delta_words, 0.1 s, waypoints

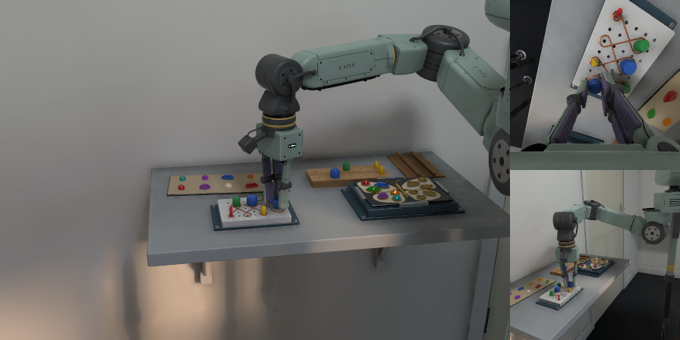R 41 492 1076, 0 100 0, -55 0 83, 20. Camera 537, 0 37 93, 100 1 0

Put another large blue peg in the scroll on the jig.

R down 6 tipaway 0 close 5
